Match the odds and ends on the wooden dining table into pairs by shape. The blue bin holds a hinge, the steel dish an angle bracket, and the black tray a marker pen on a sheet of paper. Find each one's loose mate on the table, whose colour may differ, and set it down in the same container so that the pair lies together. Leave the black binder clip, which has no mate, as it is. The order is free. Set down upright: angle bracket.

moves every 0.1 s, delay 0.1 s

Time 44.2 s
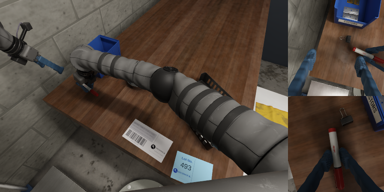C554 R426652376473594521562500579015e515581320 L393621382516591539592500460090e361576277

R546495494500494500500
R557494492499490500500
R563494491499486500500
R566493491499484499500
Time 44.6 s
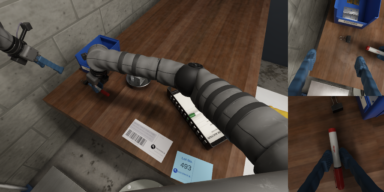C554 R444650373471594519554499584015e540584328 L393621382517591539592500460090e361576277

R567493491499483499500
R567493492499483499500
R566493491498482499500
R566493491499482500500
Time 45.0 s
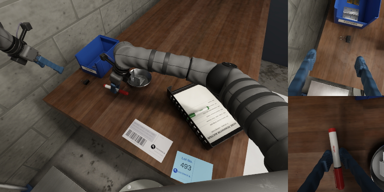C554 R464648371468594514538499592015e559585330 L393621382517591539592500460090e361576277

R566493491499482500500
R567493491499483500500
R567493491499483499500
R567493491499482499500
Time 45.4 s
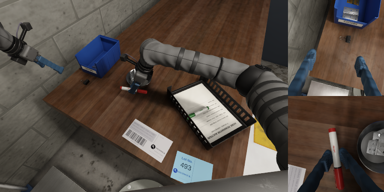C554 R487646367466594507519499598015e581585326 L393621382517591539592500460090e361576277

R567493492499482499500
R566493492499482500500
R566493492499482500500
R567493491499482500500
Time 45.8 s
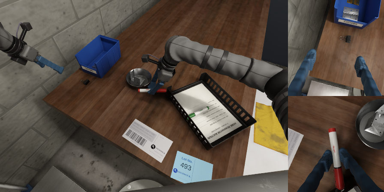C554 R512643364466594499495499600015e604582317 L393621382517591539592500460090e361576277

R567493491499483500500
R567493491499483500500
R566493491500483499500
R566496491500483499500
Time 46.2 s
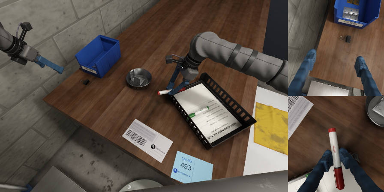C554 R535640361466594492475499597015e617578308 L393621382517591539592500460090e361576277

R565501491500484499500
R558515491499486500500
R548528491499489500500
R531540491
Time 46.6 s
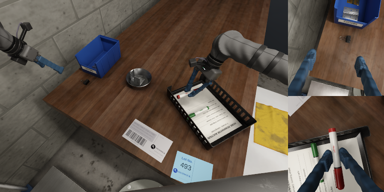C554 R555644357468594486459500591015e626576300 L393621382516591539592500460090e361576277

R516542494500497499500
R505539495
R499533497
R498524498501500500500
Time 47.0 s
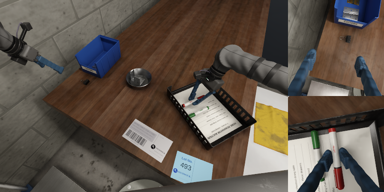C554 R559658355469594485457500590015e625582297 L393621382516591539592501460090e361576277

R497517499501500500512
R498509500
hold
hold
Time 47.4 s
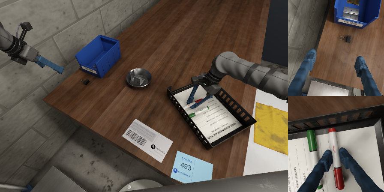C554 R558662355469594485456500590015e625584297 L393621382516591539592501460090e361576277

hold
hold
hold
hold
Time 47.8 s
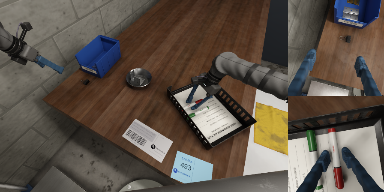C554 R558662355469594485457500590027e625584297 L393621382516591539592501460090e361576277

hold
hold
hold
hold
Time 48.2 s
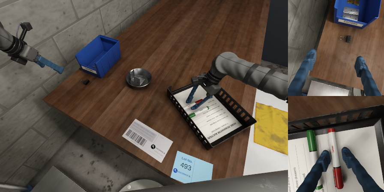C554 R558662355469594485457500590027e625584297 L393621382516591539592501460090e361576277

hold
hold
R501493500
R503484501
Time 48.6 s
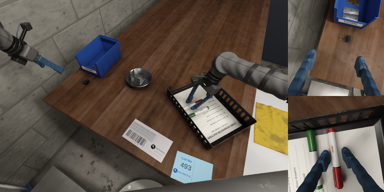C554 R559662355469594485457500590027e625583297 L393621382516591539592501460090e361576277

R504469502
R505457501500500500540
R504446499500500500540
R504440497499500500540
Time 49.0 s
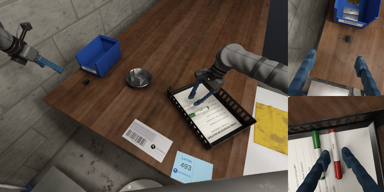C554 R560648356469594486457499590027e628577297 L393621382516591539592500460090e361576277

R502437494499500500540
R500436492499499500540
R499437489499499500540
R497437488499499500523
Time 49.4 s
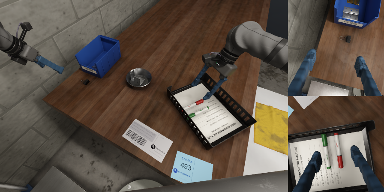C554 R560629354470594486457499590067e630570296 L393621382516591539592500460090e361576277

R496438485
R495444481
R493470474
R491500468
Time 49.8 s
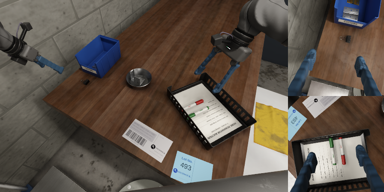C554 R559608347470594486456499590090e633560295 L393621382516591539592500460090e361576277

R491526469
R493536476
R496533484e505507490
R498524490
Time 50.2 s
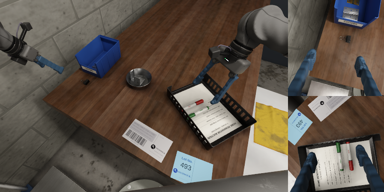C554 R556616339470594485456500590090e635562291 L393621382517591539592500460090e361576277

R499513494
hold
hold
hold
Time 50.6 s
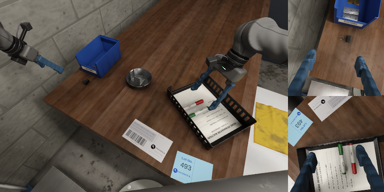C554 R556621337470594485456500590090e636563289 L393621382516591539592500460090e361576277

hold
hold
hold
hold
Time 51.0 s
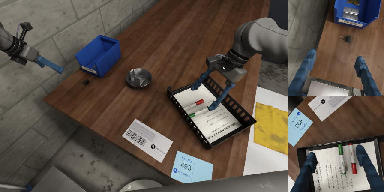C554 R556621337470594485456500590090e636563289 L393621382516591539592501460090e361576277

hold
hold
hold
hold
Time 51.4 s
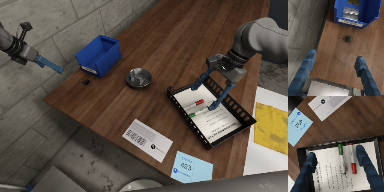C554 R556621337470594485456500590090e636563289 L393621382516591539592501460090e361576277

hold
hold
hold
hold
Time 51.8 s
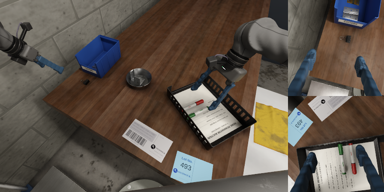C554 R556621337470594485456500590090e636563289 L393621382516591539592501460090e361576277

done
